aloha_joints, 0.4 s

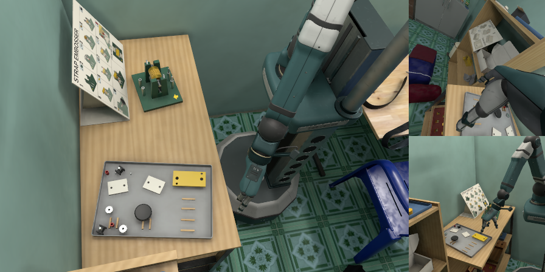R joints -52 18 135 -9 0, 324 364 210, 0 0 -100, 61 79 0, 71, tips 15 -12 123, 15 105 124, 6 43 77. Torso joints 719. Base. Camera 580 617 1083, -17 -46 -87, -97 21 8
[-0.909, 0.306, 2.352, -0.160, -0.001, 0.74, 0.015, -0.012, 0.123, 0.015, 0.105, 0.124, 0.006, 0.043, 0.077, 0.719, 0.000, 0.000, 0.000]

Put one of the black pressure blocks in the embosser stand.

[-0.847, 0.371, 2.294, -0.175, 0.018, 0.59, 0.015, 0.002, 0.124, 0.015, 0.094, 0.125, 0.006, 0.044, 0.074, 0.719, 0.000, 0.000, 0.000]
